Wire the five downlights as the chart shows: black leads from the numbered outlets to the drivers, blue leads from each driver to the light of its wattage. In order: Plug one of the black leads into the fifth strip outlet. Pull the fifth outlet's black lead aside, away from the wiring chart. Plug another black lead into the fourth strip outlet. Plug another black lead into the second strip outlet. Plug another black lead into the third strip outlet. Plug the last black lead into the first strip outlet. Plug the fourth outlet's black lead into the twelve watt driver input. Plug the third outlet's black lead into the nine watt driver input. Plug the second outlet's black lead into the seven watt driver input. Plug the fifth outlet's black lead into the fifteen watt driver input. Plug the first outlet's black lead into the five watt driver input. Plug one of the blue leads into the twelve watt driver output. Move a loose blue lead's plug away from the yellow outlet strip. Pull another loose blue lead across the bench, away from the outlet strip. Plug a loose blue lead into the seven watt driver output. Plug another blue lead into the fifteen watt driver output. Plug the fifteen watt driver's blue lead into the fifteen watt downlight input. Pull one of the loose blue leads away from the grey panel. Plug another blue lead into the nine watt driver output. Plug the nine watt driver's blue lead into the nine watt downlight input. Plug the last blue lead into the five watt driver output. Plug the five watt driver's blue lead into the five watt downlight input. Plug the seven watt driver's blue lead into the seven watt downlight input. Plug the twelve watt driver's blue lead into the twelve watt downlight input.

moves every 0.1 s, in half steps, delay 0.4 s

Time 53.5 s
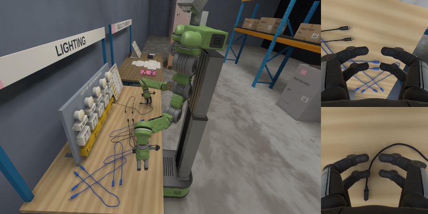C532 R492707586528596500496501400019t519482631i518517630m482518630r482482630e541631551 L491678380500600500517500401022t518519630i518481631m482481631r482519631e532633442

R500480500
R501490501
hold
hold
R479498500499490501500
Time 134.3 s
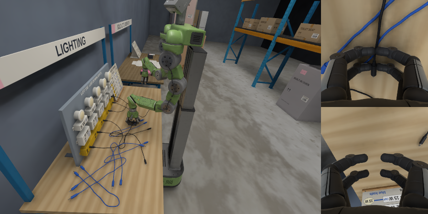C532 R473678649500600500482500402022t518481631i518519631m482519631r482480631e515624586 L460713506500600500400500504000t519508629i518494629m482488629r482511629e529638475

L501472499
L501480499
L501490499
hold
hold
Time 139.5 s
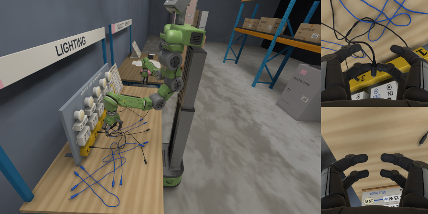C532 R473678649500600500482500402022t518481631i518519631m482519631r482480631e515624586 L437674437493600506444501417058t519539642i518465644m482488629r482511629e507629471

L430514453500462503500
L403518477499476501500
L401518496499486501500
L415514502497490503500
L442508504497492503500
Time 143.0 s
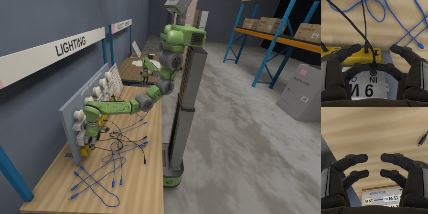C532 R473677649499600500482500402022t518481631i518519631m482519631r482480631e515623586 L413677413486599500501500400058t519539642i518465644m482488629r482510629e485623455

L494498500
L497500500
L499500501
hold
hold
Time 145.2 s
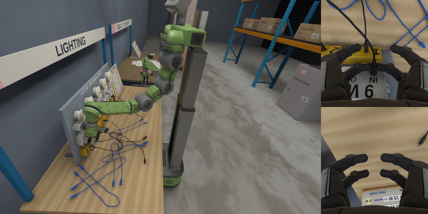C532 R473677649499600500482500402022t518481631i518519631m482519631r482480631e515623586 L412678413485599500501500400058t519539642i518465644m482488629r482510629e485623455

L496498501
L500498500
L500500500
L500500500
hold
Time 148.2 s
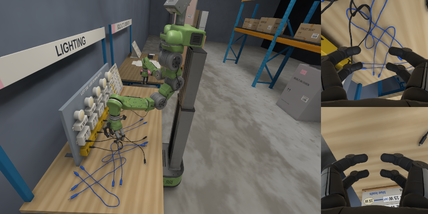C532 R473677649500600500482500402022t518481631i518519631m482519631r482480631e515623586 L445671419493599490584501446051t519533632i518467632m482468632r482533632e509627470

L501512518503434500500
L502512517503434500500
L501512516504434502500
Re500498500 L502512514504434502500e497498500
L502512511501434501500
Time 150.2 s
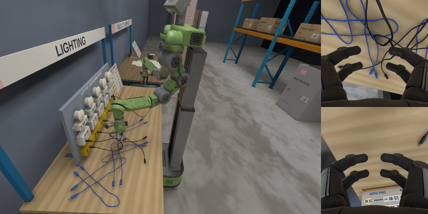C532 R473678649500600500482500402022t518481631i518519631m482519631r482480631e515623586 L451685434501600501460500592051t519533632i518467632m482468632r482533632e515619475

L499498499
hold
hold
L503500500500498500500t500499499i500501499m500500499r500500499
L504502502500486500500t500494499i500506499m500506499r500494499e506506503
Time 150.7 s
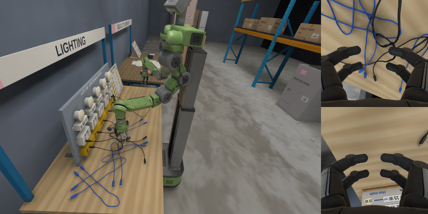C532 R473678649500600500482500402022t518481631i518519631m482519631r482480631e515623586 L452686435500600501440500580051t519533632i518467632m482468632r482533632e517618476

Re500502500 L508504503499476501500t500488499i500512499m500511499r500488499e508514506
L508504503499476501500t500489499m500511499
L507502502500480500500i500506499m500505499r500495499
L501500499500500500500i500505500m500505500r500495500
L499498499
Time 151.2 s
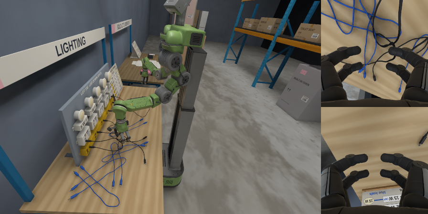C532 R473678649500600500482500402022t518481631i518519631m482519631r482480631e515623586 L453687435500600501437500578048t519532632i518468631m482468631r482532631e517619476

Li500503500
Lt500501500i500501500m500501500r500499500
Lt500500499i500504498m500503498r500496498
Lt500499499i500504498m500504498
L503500500500496500500t500496498i500507497m500507497r500493497
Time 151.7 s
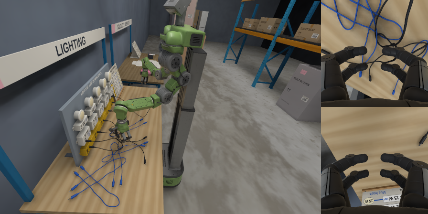C532 R473677649500600500482500402022t518481631i518519631m482519631r482480631e515623586 L453687436500600500430500571025t519521631i518479631m482479630r482521631e518620477

L501500499500500500500t500498501i500498501m500499501r500502501
Lm500497502
hold
hold
hold
hold
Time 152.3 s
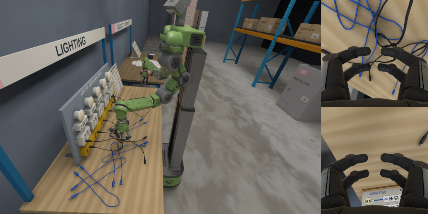C532 R473678649500600500482500402022t518481631i518519631m482519631r482480631e515623586 L453687435500600500430500571018t519518630i518484629m482484629r482516629e518620477

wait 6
B498498500
B491491500
B482481501
B473471501
B466463501
B461458501
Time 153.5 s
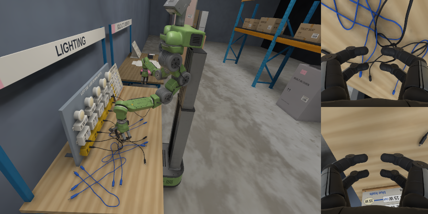C532 R473677650500600500482500402022t518481631i518519631m482519631r482480631e516623586 L454687436500600500430500571022t519519631i518481631m482481631r482519630e518620477

B459457501
B461459501
L496502496 B465464501
B472470501
L496504493 B481479501
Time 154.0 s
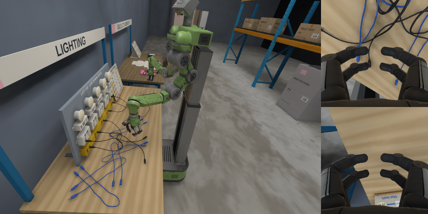C532 R491678669500600500482500402022t518481631i518519631m482519631r482480631e531623602 L472687455500600500430500571022t519519631i518481631m482481631r482519630e535620494

B491490500
hold
hold
hold
hold
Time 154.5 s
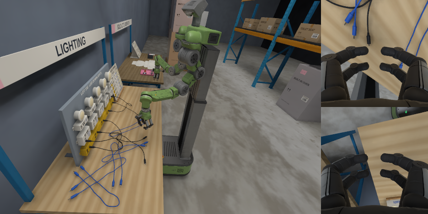C532 R506678685499600499483499401022t518481631i518519631m482519631r482480631e548623620 L488686471499600499429500571022t519519631i518481631m482481631r482519630e551620512

hold
hold
hold
hold
hold
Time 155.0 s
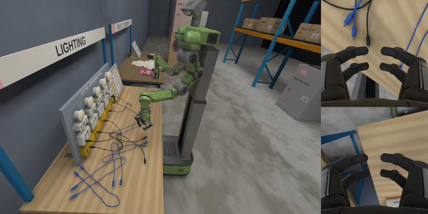C532 R505677684500600500483500401022t518481631i518519631m482519631r482480631e548623621 L487687470500600500429500571022t519519631i518481631m482481631r482519630e552620512

L492506483499498499500
L486512470496498496500
L490528460493496493500
L498544456492494491500
L500554467490496492500
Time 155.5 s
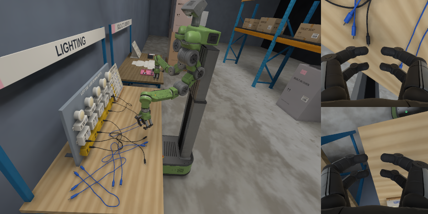C532 R505678684500600500483500401022t518481631i518519631m482519631r482480631e548623621 L487687470500600500429500571022t519519631i518481631m482481631r482519630e552620512

L502554482493498495500
L503542494496498498500
L503526500497498500500
L503512500
hold
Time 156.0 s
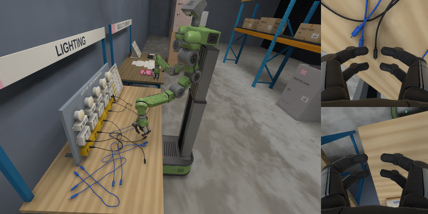C532 R505678684500600500483500401022t518481631i518519631m482519631r482480631e548623621 L485698461508600494427510568022t519519631i518481631m482481631r482519630e544623507

hold
L501508501
L501518501
L503526500
L503528500500498500500
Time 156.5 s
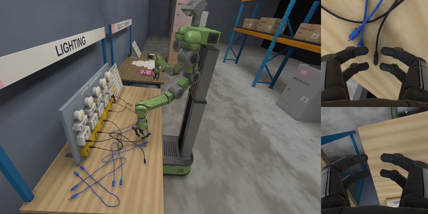C532 R505678684500600500483500401022t518481631i518519631m482519631r482480631e548623621 L485703460508599493427511567022t519519631i518481631m482481631r482519630e543625506

L503524500
L501520501499500501500
L503518500
L503514500
hold
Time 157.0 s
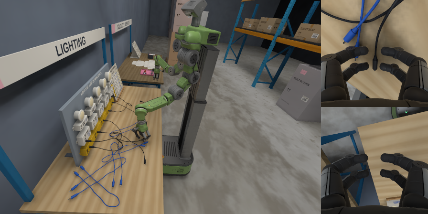C532 R505678684500600500483500401022t518481631i518519631m482519631r482480631e548623621 L485709460509599493426511566022t519519631i518481631m482481631r482519630e542626506

L501502501
hold
Lt500501500
Lt500497500i500503500m500503500r500498500
Lt500495500i500505500m500505500r500495500
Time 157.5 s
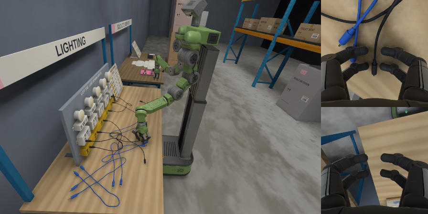C532 R505678684500600500483500401022t518481631i518519631m482519631r482480631e548623621 L485712460508599492426511567022t519518631i518481631m482481631r482519630e542627506

hold
Lt500496500i500505500m500505500r500495500
Li500505500m500505500r500495500
Lt500498500i500504500m500505500r500495500
Lt500497500i500504500m500500499r500501500
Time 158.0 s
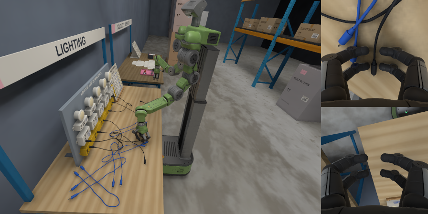C532 R505678684500600500483500401022t518481631i518519631m482519631r482480631e548623621 L485712460508599492426511566016t519515630i518483630m482484631r482516630e542627506

Lt500496500i500504501m500500499r500501500
Lt500496500i500504501
Lt500496500i500504500
Lt500496500i500505500
Lt500495499i500505499
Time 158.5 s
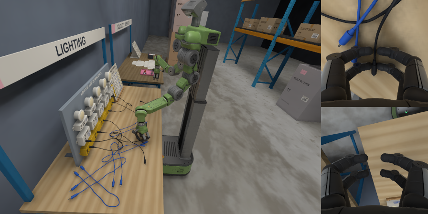C532 R505678684500600500483500401022t518481631i518519631m482519631r482480631e548623621 L485712460508599492426511567005t519511631i518490630m482487631r482513631e542627506

Lt500498499i500503499
Lt500494496i500509494m500509496r500491496
Lt500489491i500517487m500517490r500482489
Lt500485488i500523482m500522485r500477485
L501498499
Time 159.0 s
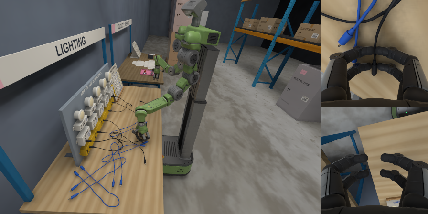C532 R505678684500600500483500401022t518481631i518519631m482519631r482480631e548623621 L485712460508599492426511567000t519508632i518493632m482487630r482514631e542627506

L501492499i500520485
L500484500t500488491i500519486m500521486
L501476501
L503472500
L503472500
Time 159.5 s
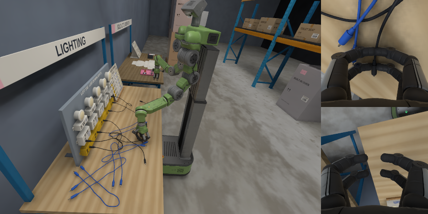C532 R505678684500600500483500401022t518481631i518519631m482519631r482480631e548623621 L486712460508599492426511567000t519505629i518496629m482489629r482511629e542627506

L501474499i500520485
L500486500t499487491
hold
hold
hold
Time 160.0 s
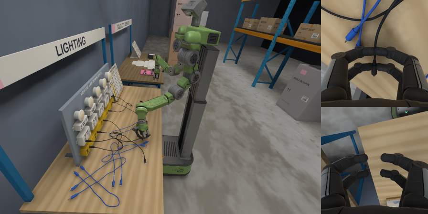C532 R505678684500600500483500401022t518481631i518519631m482519631r482480631e548623621 L486706460508599492426511566000t519506629i518496629m482489629r482511629e543626507

hold
L501476501500512500500
L500448503500524500500
L494424508501540499500
L488412514503554500500
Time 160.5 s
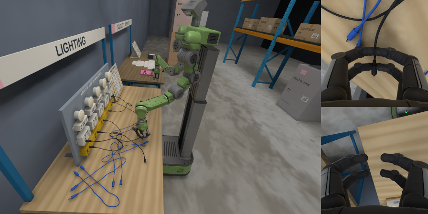C532 R505678684500600500483500401022t518481631i518519631m482519631r482480631e548623621 L485705460508599492426511566000t518506629i518496629m482489629r482511629e543625507

L479422522504562499500
L475442531503564497500
L471460537503566497500e496498504
L470472541503566497500e496502504
L472482547504566496500
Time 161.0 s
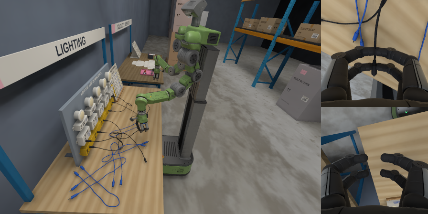C532 R505678684500600500483500401022t518481631i518519631m482519631r482480631e548623621 L483688463505599491453511588000t518506629i518496629m482489629r482511629e546621509

L474486548504566496500
L477490548503566497500
L479492549500564497500
L479494549500564497500
L479494549503566497500
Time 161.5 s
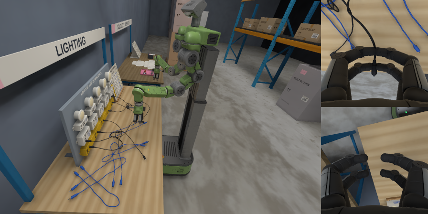C532 R505678684500600500483500402022t518481631i518519631m482519631r482480631e548624621 L475679474502600491515509598000t518506629i518496629m482489629r482511629e545620510

L478492547503566497500
L478492544500564497500
L480494543500566497500
L480494543500566497500
L480492543500566497500
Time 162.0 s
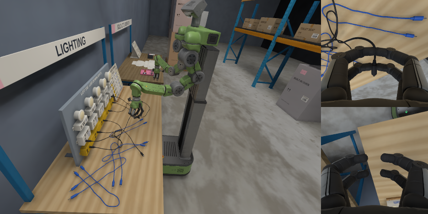C532 R505678684500600500483500401022t518481631i518519631m482519631r482480631e548624621 L468677488499600491570507571000t518506629i518496629m482489629r482511629e544621511

L481492542499566499500
L481492539499564499500
L483492537499564499500
L481494536499566499500
L480494534499566499500
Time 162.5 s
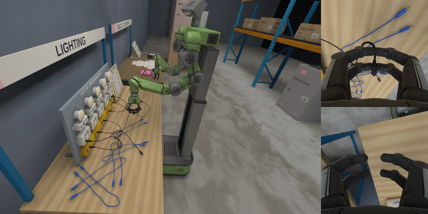C532 R505678684500600500483500401022t518481631i518519631m482519631r482480631e548624621 L461675501496600491599505509000t518506629i518496629m482489629r482511629e540622513

L477492534500566500500
L477494532499564501500
L472494528499564501500
L465496527497566500500
L452500525497566500500
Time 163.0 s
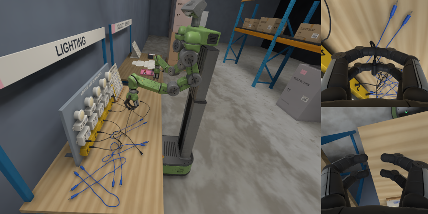C532 R505678684500600500483500401022t518481631i518519631m482519631r482480631e548624621 L456674510493599492589503454000t518506629i518496629m482489629r482511629e537622514

L440502520497564503500
L420508511498560504500
L405514503500554503500
L407516496500544503500
L420514495498534504500
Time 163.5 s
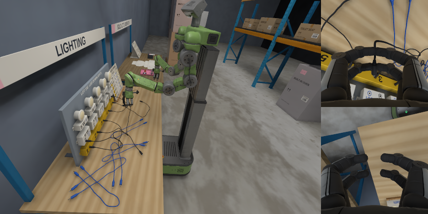C532 R505678684500600500483500402022t518481631i518519631m482519631r482480631e548624621 L443674519489599496540501408000t518506629i518496629m482489629r482511629e526623516

L442510496498522504500
L465504497500514503500
L486500497
hold
hold
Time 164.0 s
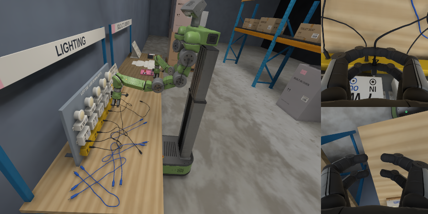C532 R505678684500600500483500401022t518481631i518519631m482519631r482480631e548624621 L421678519487599499504500400000t518506629i518496629m482489629r482511629e508619516

L501498499500500503500
Le497510500
hold
hold
hold
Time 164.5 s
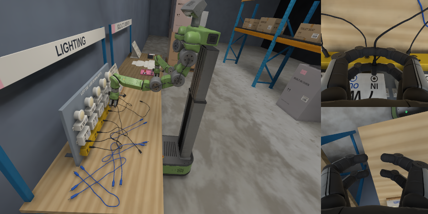C532 R505678684500600500483500402022t518481631i518519631m482519631r482480631e548624621 L418678519486599500500500400000t518506629i518496629m482489629r482511629e504617516

L501498499
L496498498500498500500
L493498498
L493498498
L493498498
L494498500
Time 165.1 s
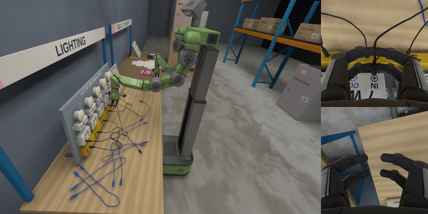C532 R505678684500600500483500401022t518481631i518519631m482519631r482480631e548624621 L418678519486599500499500400000t518506629i518496629m482489629r482511629e504618516

L497498500
L496494498500500500500
L494490500
L492488500
L492488500
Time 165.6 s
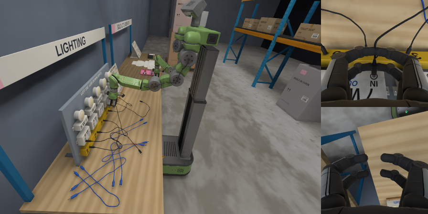C532 R505678684500600500483500401022t518481631i518519631m482519631r482480631e548624621 L415678519486599500500500400000t518506629i518496629m482489629r482511629e501617516

L489488499
L486490499m500522485
L483490499
L482488501
L479486500
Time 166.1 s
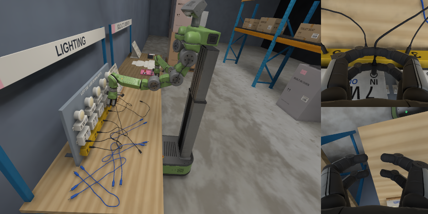C532 R505678684500600500483500401022t518481631i518519631m482519631r482480631e548624621 L414677519487599500500500400000t518506629i518496629m482489630r482511630e500616516

L482488501
L486488499
L489490499
L493494498
L497494500
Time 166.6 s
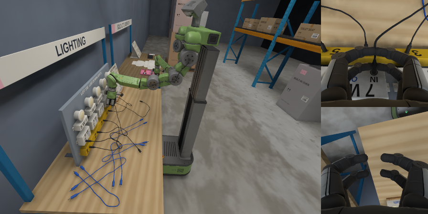C532 R506677684500600500483500401022t518481631i518519631m482519631r482480631e548624621 L413677519488599499500499400000t518506629i518496629m482489630r482511630e497614516

L501496499
L504496499r500478485
hold
hold
L503498500500500500500i500520486m500521485r500479486
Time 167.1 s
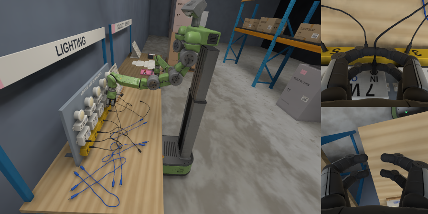C532 R505678684500600500483500402022t518481631i518519631m482519631r482480631e548624621 L413677519487599499500499400000t518506629i518496629m482489630r482511630e499615516

L503500500t501494494i500511491m500514490r500486490
Lt500505499i500496498m500501497r500498497
Lt500513502i500486501m500493500r500507500
Lt500514503i500484503m500491501r500508501
Lt500512502i500486503m500491501r500508501
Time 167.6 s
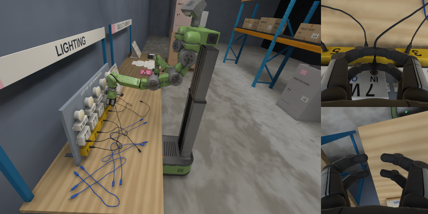C532 R505678684500600500483500402022t518481631i518519631m482519631r482480631e548624621 L413677519487599500500500400000t518506629i518496629m482489630r482511630e499615516

L501498499t500504500i500494501m500496501r500504501
Lt500500499i500499500
L504492499r500499500
L510486499
L531484499t500499500
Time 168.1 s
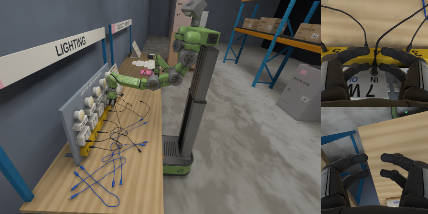C532 R505678684500600500483500401022t518481631i518519631m482519631r482480631e548624621 L413677519487599500500500400022t518520631i518482630m482482630r482518630e499615516

L555486498500502500500
L582484498500504497500
L602482499500504497500
L609484506500504497500
L608488518500506497500
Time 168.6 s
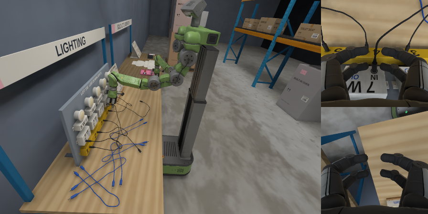C532 R505678684500600500483500401022t518481631i518519631m482519631r482480631e548624621 L416675519486599499500500400023t518520630i518481630m482481631r482519630e502616516

L594498544500510494500
L579510569500512492500
L557520586499514493500
L541526595500516494500
L536528602500516494500
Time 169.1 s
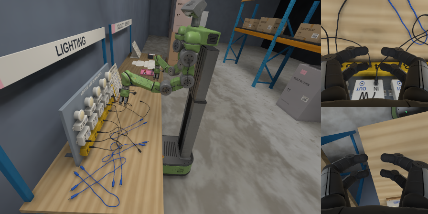C532 R506678684500600500483500402022t518481631i518519631m482519631r482480631e548624621 L442670521486599500496499400022t518519630i518481630m482481631r482519630e526623516

L536528602500514494500
L535528601502514496500
L537526599502516496500
L535526601502516496500
L534528599500514494500
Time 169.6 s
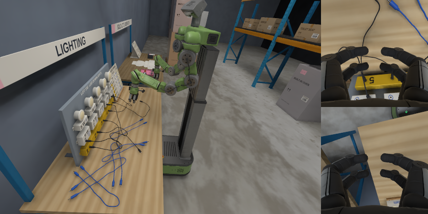C532 R505678685500600500483500401022t518481631i518519631m482519631r482480631e548624621 L457676544491600500483499401022t518519630i518481630m482481631r482519630e535625520

L534528599500514494500
L534526602502516496500
L532534598502516496500
L531542588502514496500
L524554565503512497500
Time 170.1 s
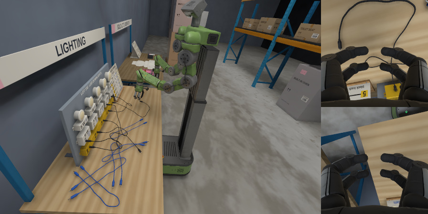C532 R505678684500600500483500402022t518481631i518519631m482519631r482480631e548624621 L466684572496600500469499405022t518519630i518481630m482481631r482519630e533625529

L515562540501510499500
L508552517
L503534503503502500500
L500516497
L500504497
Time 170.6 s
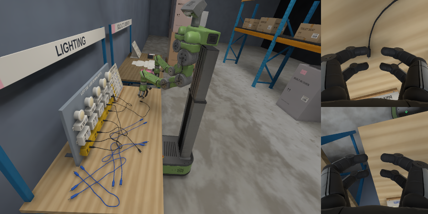C532 R505678685500600500483500401022t518481631i518519631m482519631r482480631e548624621 L474695597500600499457499410022t518519630i518481630m482481631r482519630e528624542

hold
hold
L503508500
L503518500
L500526500
